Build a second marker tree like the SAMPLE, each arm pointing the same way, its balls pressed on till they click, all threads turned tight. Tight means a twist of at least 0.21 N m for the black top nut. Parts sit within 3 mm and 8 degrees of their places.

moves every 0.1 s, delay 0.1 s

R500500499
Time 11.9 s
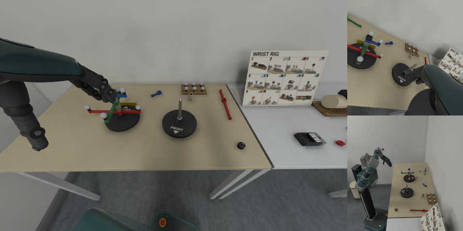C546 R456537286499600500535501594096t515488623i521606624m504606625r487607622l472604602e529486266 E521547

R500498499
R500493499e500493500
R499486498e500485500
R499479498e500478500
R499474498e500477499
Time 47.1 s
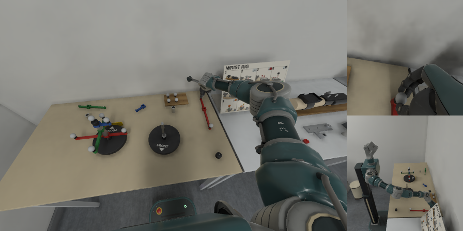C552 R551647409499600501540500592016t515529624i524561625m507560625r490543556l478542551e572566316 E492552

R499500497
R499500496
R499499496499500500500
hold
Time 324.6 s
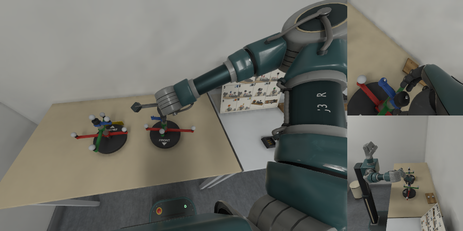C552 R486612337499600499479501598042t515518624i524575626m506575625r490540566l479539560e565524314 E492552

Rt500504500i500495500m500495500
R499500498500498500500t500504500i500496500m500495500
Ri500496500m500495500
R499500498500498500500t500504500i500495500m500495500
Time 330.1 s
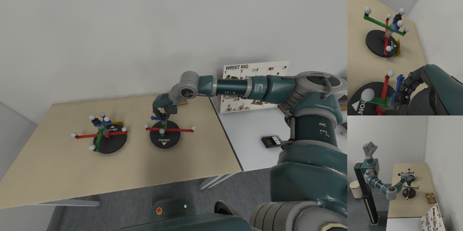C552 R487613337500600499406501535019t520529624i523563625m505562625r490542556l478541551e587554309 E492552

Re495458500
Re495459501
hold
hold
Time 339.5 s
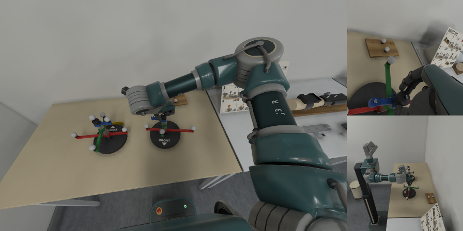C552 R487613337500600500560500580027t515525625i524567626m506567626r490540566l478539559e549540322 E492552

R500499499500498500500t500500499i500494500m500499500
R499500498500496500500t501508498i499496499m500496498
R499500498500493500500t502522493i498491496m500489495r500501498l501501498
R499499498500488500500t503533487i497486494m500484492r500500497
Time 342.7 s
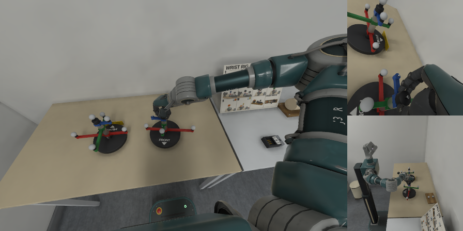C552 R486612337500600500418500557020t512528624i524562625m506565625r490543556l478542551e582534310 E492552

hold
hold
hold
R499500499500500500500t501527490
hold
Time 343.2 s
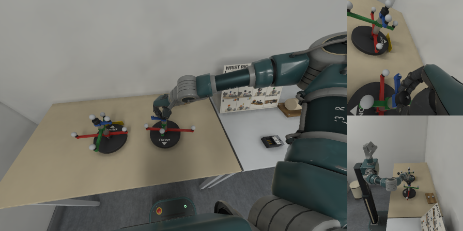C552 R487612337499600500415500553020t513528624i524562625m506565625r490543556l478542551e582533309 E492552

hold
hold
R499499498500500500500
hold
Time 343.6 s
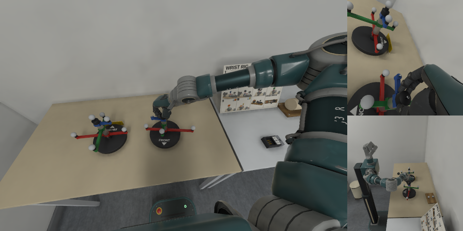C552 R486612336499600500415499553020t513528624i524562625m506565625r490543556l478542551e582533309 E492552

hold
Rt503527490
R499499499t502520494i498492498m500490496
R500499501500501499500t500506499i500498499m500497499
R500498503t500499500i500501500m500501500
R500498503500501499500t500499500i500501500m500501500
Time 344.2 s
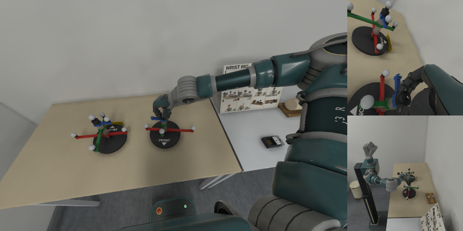C552 R486612336499600500415499553021t513528624i524562625m506565626r490543556l478542551e582533309 E492552

R500499502t499499500i500502500m500502500
Rt499500499i500502500m500503500
Rt499496499i500506500m500506500r500499502l500499501
Rt501493500i499510500m500507500r500498504l500498503
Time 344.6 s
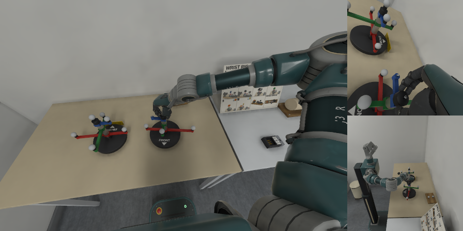C552 R487612337500600500416500554027t513524625i525565625m506567626r490543556l478542551e582533309 E492552

Ri499508500r500499503l501498506
Rt502498500r500499506l500500504
Rl500500503
Rt501501500r500499505l500500502
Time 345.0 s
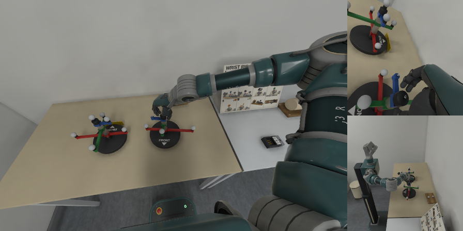C552 R487612337500600500416500554041t514518624i524574625m506574626r490541560l478540556e582533309 E492552

Rr500500502
Rr500500502
Rl500500501
hold
R499496498
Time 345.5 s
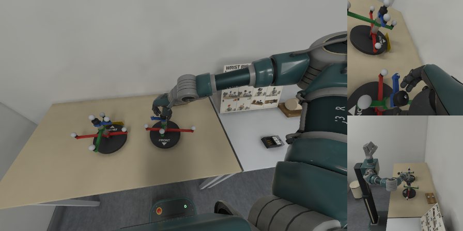C552 R487612337500600500416500554040t515519624i524575625m506574626r490540566l478540559e582533309 E492552

R499486498l501499501
R503477499500501500500
R519474501500505500500
R537480502500510500500
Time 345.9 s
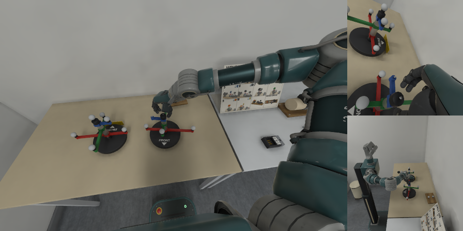C552 R488606337500600500416500555040t515519624i524575625m506574626r490540566l479539560e583531307 E492552

R555492502500515500500e543502465
R563505499500517499500e546512461
R562519496500517499500e545526460
R555529493500516499500e540537462
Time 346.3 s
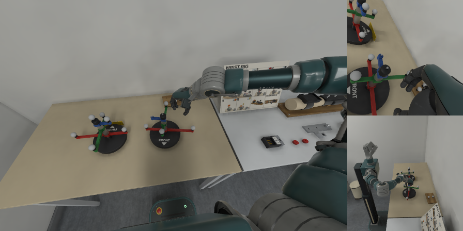C552 R509604338500600500429500571040t515519624i524575625m506574626r490540566l479539560e598532295 E492552

R541539493500512499500
R526541494500508499500
R511537496e506523495
R503527497500502500500
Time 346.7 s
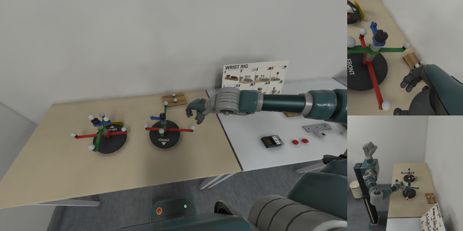C552 R525619336500600500441500581040t515519624i524575625m506574626r490540566l479539560e609544284 E492552

R500514498
hold
hold
hold
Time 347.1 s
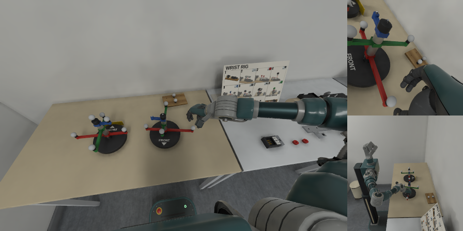C552 R525625335500600500442500581040t515519624i524575625m506574626r490540566l479539560e610549283 E492552

hold
hold
R500499500
hold
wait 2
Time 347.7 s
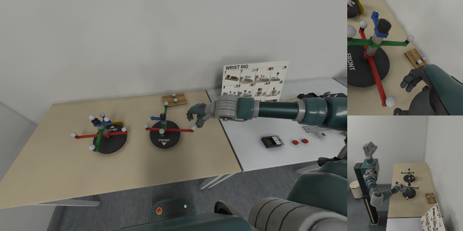C552 R526625336500600500442500581040t515519624i524575625m506574626r490540566l479539560e610549283 E492552

R497508497
R496516495
R496521495
R497519497
R498516498
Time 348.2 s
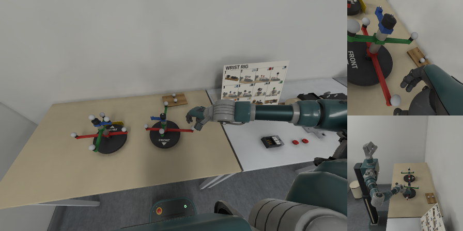C552 R525630335500600500442500581040t515519624i524575625m506574626r490540566l479539560e609551285 E492552

R499511499
R499505499
hold
hold
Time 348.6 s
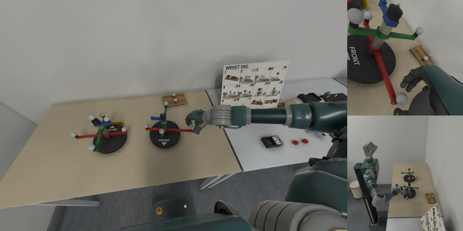C552 R525635335500600500442500581040t515519624i524575625m506574626r490540566l479539560e609553286 E492552

Rt500503500i500497500m500497500
Rt500505500i500495500m500494500
Ri500495500
Rt500504500i500495500m500494500
Rt500504500i500495500m500494500
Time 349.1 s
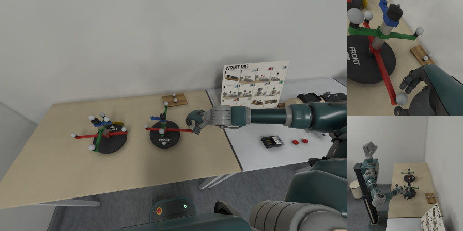C552 R525635335500600500442500581032t515523624i524570625m506569626r490540566l479539560e609553286 E492552

Rt500504500i500495500m500494500
Rt500504500i500495500m500494500
Rt500504500i500495500m500494500
Rt499500500i500495500m500499499
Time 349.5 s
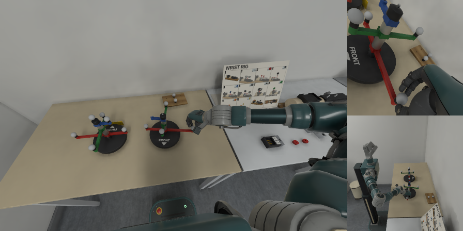C552 R525635335500600500442500581022t515527624i524564625m506563626r490540566l479539560e609553286 E492552

Ri500495500
Rt500506498i500498499m500495498
Rt501512497i499497498m500492498r500500497l500500498
Rt501512497i499496498
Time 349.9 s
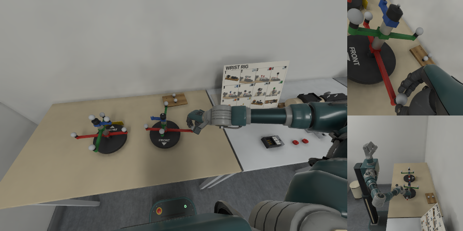C552 R525635335500600500442500581019t515527624i524561626m506562626r490540566l479539560e609553286 E492552

Rl501500497
R499500498r500500497
Rl501501497
Rr499500497
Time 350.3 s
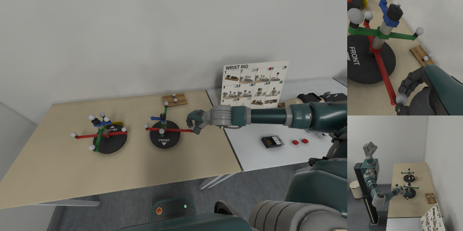C552 R525635335500600500442500581018t515528624i524561625m507561626r491540562l479539556e609553286 E492552

hold
R499500500r500500497l500500498
R499500501
R499500502r500501497l500500498
R499500503
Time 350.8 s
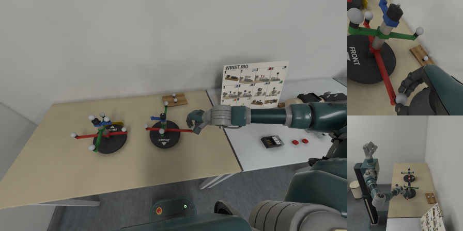C552 R525635335500600500442500581018t515528624i524561625m507561626r490540558l479540553e608553287 E492552

hold
R500500501r500501499l500501499
hold
hold
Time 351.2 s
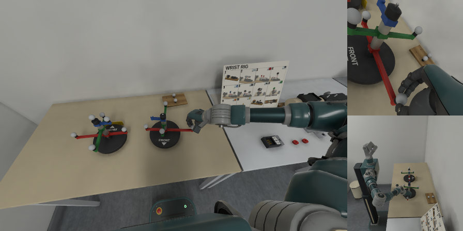C552 R525635336500600500442500581018t515528624i524561625m507561626r490541557l478541552e608553287 E492552

Rr499502499l500501499
R499500499t501508498i499497499m500495498r499501500
Rt500503500i500499500m500498500r500499500l500500501
Rt500499500i500501500m500501500l500499501
Rt500499500
Rt500498500i500502500m500502500
Rt500498500i500503500m500503500
Rt500495500i500507500m500507500r500500502l501500501
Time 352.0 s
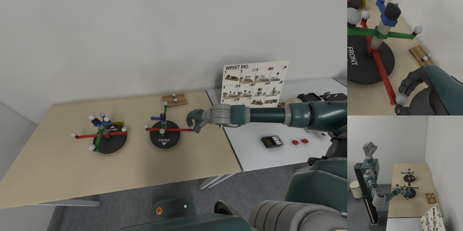C552 R525635336500600500442500581023t515526625i524563625m507563626r490541556l478541552e608553287 E492552

Rt500492500i500510500m500511499r500500504l501498503
Rt500495500r500499503l501499505
R499499499r500499506
Rl501499503
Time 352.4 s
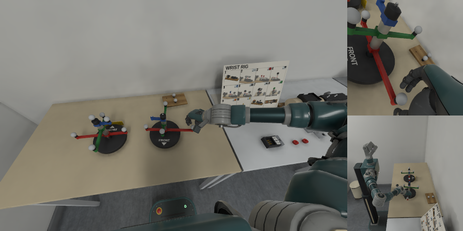C552 R525635336500600500442500581039t515519625i524573625m507574625r490541560l479539555e608553287 E492552

Rr500500504l500499502
Rl500500502
Rr500500502
Rl500500501
hold
R499497498
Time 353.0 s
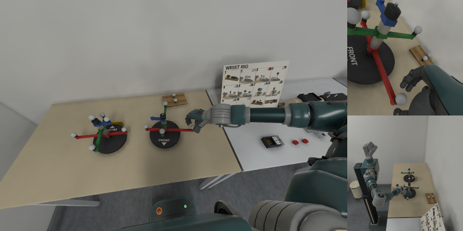C552 R525635336500600500442500581040t515519625i524574625m507575625r490540566l479539559e608553287 E492552

R499489498
R498479500
R493469506500499500500
R485463514500498500500e491480510
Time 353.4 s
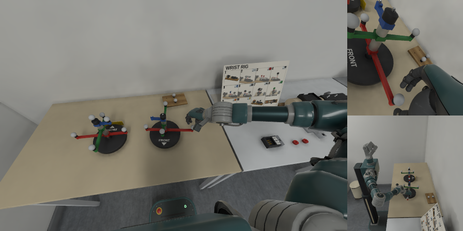C552 R525631336500600500442500581040t515519625i524574625m507575625r490540566l478539559e609551286 E492552

R475464524500496499500
R467468531500495499500
R461472534500494500500
R459474533500494500500
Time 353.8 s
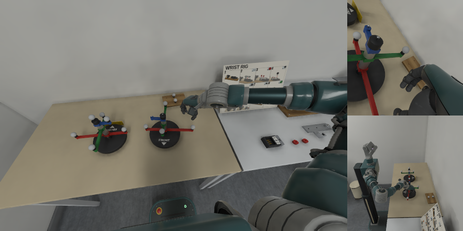C552 R516617345501600500438501578040t515519625i524574625m507575625r490540566l478539559e602543294 E492552

R456476530501494500500
R455479529501494500500
R457487525501495501500e460492526
R461495521500496501500
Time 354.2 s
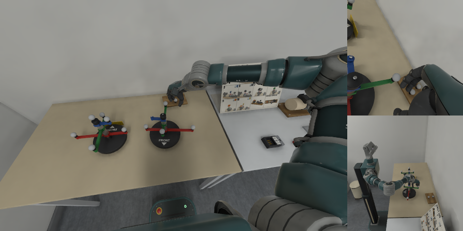C552 R500608358501600500431501573040t515519625i524574625m507575625r490540566l478539559e587537306 E492552

R473505514501497500500
R485511507501498500500
R494510502
hold
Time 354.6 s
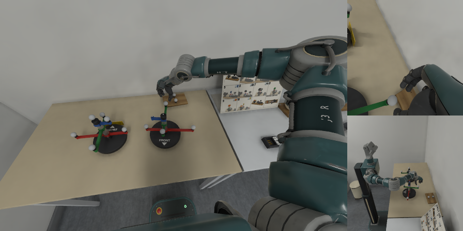C552 R489609365501600500428501569040t515519625i524574625m507575625r490540566l478539559e577537312 E492552

R499500498
R499499498500500500500
hold
hold
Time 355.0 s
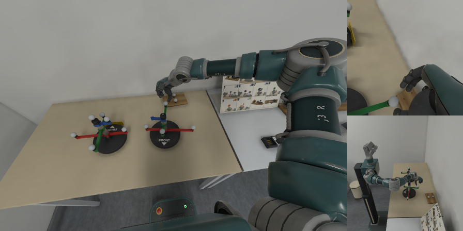C552 R488610365500600500428500569040t515519625i524574625m507575625r490540566l478539559e576537313 E492552

hold
R499507499
R499515499
R499521499
R499519499
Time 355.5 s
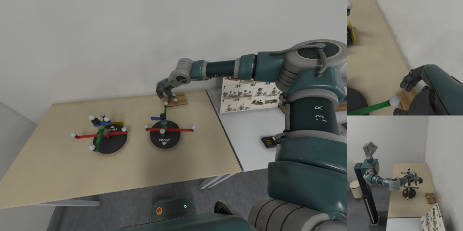C552 R488612365500600500428500569040t515519625i524574625m507575625r490540566l478539559e575539314 E492552

R499516499
R499511498
R499505498
hold
